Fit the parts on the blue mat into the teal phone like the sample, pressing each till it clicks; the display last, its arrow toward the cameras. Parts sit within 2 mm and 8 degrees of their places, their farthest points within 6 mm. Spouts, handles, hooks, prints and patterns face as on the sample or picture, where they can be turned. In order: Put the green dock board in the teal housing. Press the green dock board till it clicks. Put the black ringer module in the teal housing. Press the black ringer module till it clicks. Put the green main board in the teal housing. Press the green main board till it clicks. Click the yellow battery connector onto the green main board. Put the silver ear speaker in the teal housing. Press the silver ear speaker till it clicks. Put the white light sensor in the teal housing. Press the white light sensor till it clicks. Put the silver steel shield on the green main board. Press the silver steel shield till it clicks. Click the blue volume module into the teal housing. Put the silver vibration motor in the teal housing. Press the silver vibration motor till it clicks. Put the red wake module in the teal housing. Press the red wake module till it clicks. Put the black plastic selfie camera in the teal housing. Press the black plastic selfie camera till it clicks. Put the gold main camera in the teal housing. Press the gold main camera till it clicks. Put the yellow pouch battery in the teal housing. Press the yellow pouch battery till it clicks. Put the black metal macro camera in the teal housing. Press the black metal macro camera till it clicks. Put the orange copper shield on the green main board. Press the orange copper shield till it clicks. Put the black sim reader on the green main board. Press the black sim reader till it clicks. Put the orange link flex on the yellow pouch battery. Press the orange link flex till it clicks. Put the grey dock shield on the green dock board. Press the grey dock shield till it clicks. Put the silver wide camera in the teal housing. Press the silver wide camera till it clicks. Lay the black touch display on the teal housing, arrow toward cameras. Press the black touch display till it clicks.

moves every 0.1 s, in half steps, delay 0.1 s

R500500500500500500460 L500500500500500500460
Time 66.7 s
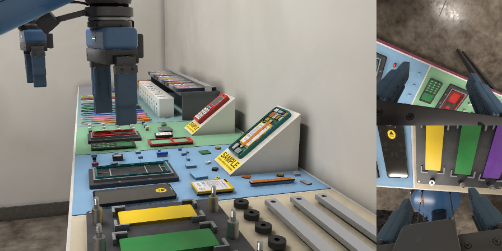C513 R471532405500600500549500413094e414497355 L404532510500600500451500587094e355498452

R511498491500500500460 L505500490500500500460
R530494476500500500460 L514500475500500500460
R551492459 L525504456500498500460
R568490446 L536506436500498500465
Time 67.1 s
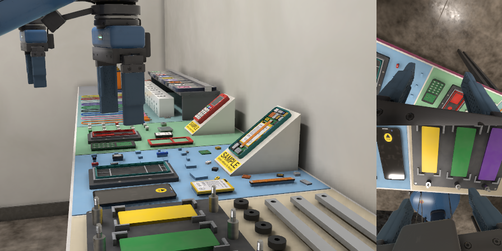C513 R475532402500600500549500413094e415497354 L406533507500600500451500587070e355499451

R566490446 L543508423
R551492459 L548508415500498500500
R528496476500500498460 L548508413
R511496491500500498460 L548506415
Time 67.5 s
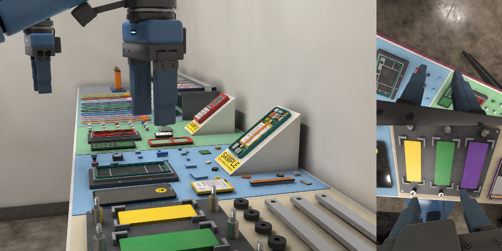C513 R487530392500600500549500413060e422495352 L415534489500600500450499586042e356501443

R500498500500500500460 L546508417
R498498502498500500462 L546508417498498498500
L545508419
R500500500500500500500 L543508425500498500500
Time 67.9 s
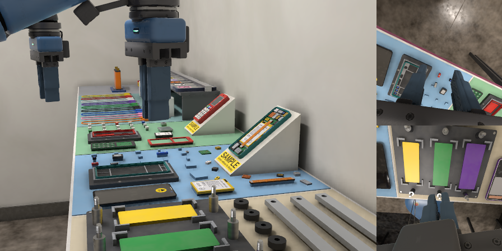C513 R488530391500600500549500413002e423494352 L425536471500600500449500586042e357502437

L534506438500498500500
L523502457
L514500477
L505500492
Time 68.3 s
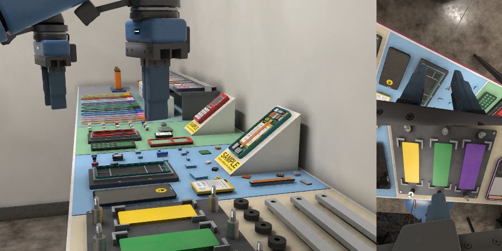C513 R488530391500600500549500413000e423494352 L432537459500600500448500585042e359502433

hold
hold
hold
B501501500
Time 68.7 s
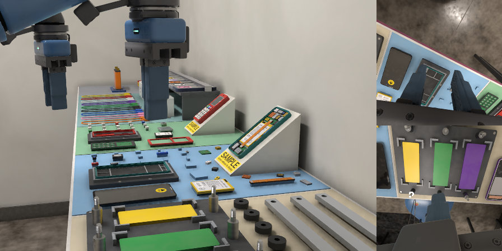C513 R488530391500600500549500413000e423494352 L432538458500600500448500585042e360501433

B503502498
B507505497
B510508495
B513510494
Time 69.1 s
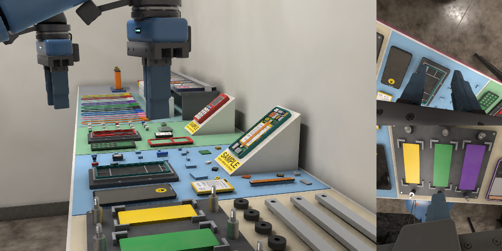C513 R489530392500600500548500412000e423494353 L433537459500600500449500586042e361502434

B516512492
B520514491
B523517489
B525518488
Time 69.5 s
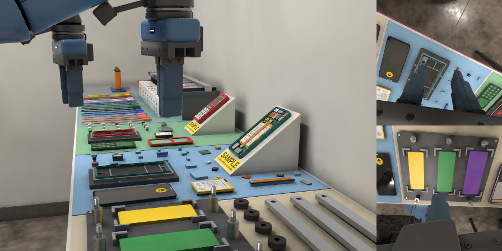C513 R493530397500600500546500411000e426494359 L440537466500600500451500587042e366502441

B527520487
B529521486
B531523485
B532524485
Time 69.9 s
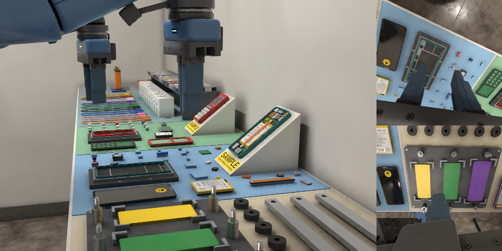C513 R501530405500600500542500409000e432494369 L450537476500600500455500589042e375502454

B533525484
B535525483
B536526483
B536526483
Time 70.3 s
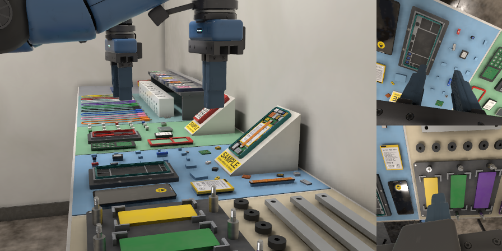C513 R511530413500600500538500407000e440494381 L463537487500600500459500591042e387502468

B536526483
B536526483
B535526483
B534525484
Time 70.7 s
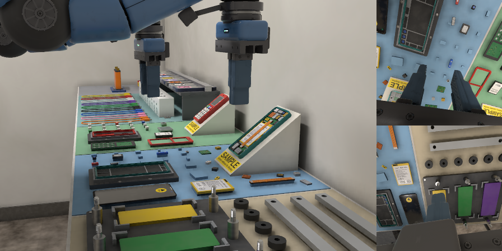C513 R522530422500600500533500405000e449494393 L478538498500600500464500593042e401501483

B533524484
B532524485
B530522486
B528521487
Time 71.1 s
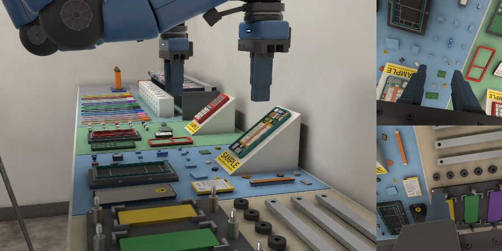C513 R532530430500600500528500404000e458494405 L492538507500600500468500595042e414501497

B525519487
B523517489
B520515490
B518513492
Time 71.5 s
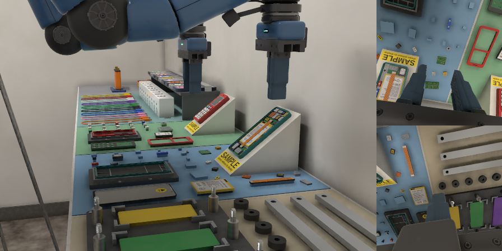C513 R540530435500600500525500403000e465494413 L503538514500600500472500596042e425501507

B515511493
B511508494
B508506496
B505504498
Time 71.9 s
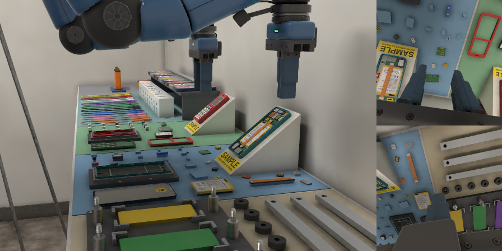C513 R544530438500600500523500403000e470494418 L509538518500600500474500597042e432501512

hold
hold
hold
hold
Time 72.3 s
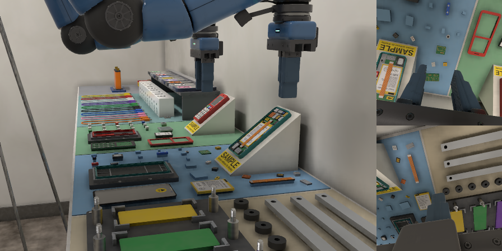C513 R545530438500600500522500403000e471494419 L509538518500600500474500597042e433501514

hold
hold
hold
R500508500e500508500 L500508500e500508500
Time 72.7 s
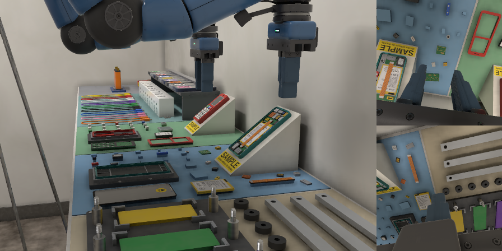C513 R545530438500600500522500403000e471494418 L510538518500600500474500597042e433502513

R498522500e500522500 L498522500e500522500
R498536500e500536500 L498536500e500536500
R500546500e498542500 L500546500e498542500
R502550500e498542500 L500550500e498542500
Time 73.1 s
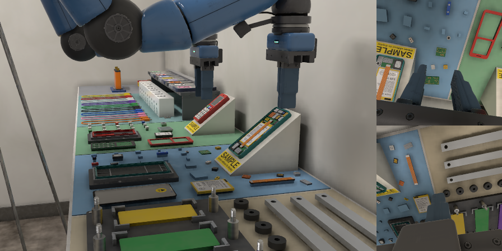C513 R544536438500600500522500403000e471499419 L509544518500600500474500597042e433506514

R500544500e500540500 L500544500e500540500
R498540500e500540500 L500540500e500540500
R498538500e500540500 L500538500e500540500
R500536500e500540500 L500538500e500540500
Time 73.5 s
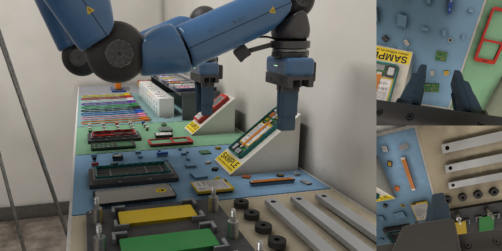C513 R545546438500600500522500403000e470508418 L510554518500600500474500597042e432515514

R500538500e500540500 L500538500e500540500
R500538500e500540500 L500538500e500540500
R500538500e500540500 L500538500e500540500
R500534500e502540500 L500536500e500540500
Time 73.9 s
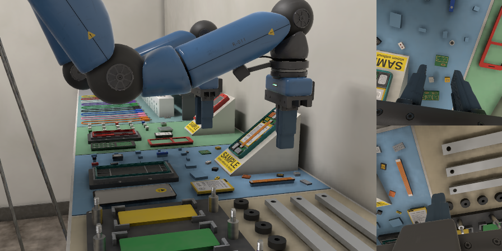C513 R545555438500600500522500403000e470517418 L510562518500600500474500597042e432524514

R500526500e504538500 L500526500e504540500
R500512500 L498512500
L498502500
hold
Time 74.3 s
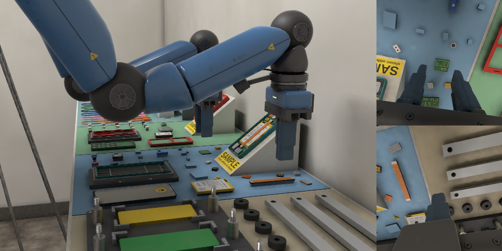C513 R545559438500600500522500403000e471524419 L510567518500600500474500597042e433531514

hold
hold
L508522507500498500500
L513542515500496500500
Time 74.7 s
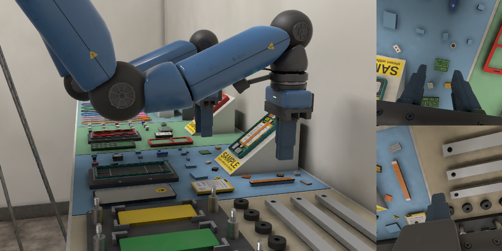C513 R545559438500600500522500403000e471524419 L510568518500600500474500597042e433531514

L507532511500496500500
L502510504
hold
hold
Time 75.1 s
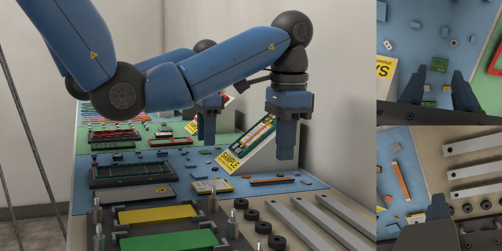C513 R545559438500600500522500403000e471524419 L511573520500600500472500596042e433531514

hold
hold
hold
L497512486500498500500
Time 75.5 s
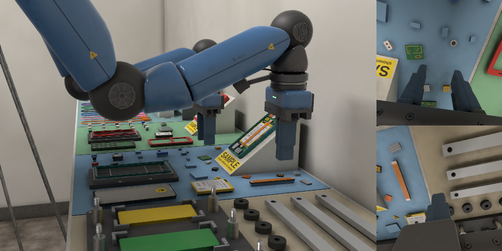C513 R545559438500600500522500403000e471524419 L511573520500600500472500596042e433531514

L496524476500496500500
L497530482
L498530494
L500522500
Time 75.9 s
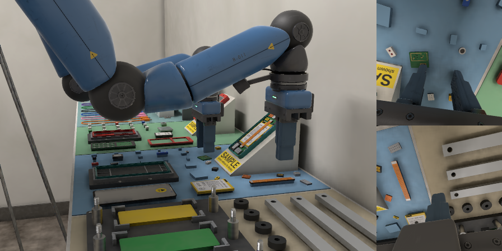C513 R545559438500600500522500403000e471524419 L511578517500600500470500595042e432531513

L500510502
L500506502500500500460
L500506502500500500460
L500506500500500500460
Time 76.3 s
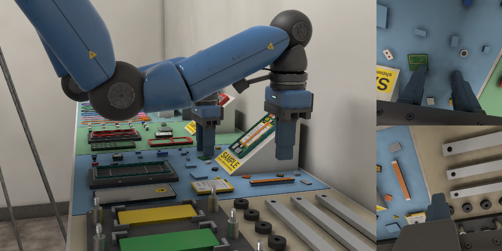C513 R544559438500600500522500403000e471524419 L510580517500600500470500595042e431531513

hold
R500500500 L500506504502500500467
hold
hold
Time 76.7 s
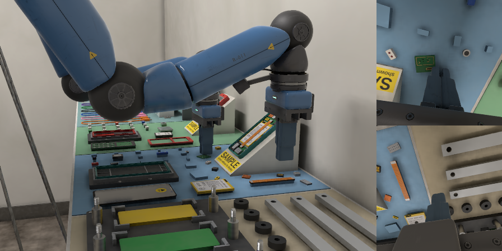C513 R544559438500600500522500403000e471524418 L511580516501600499470501596000e432531513

hold
L498502502
L498486500
L498466496
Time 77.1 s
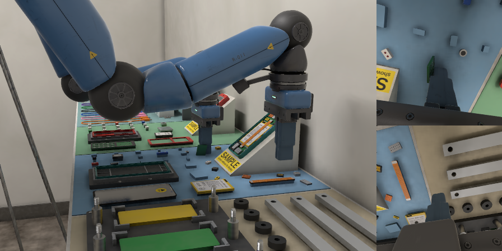C513 R544559438500600500522500403000e471524419 L510580517500600500470500595000e431532513

L487462487
L470470474
L449482457500502500500
L436490444
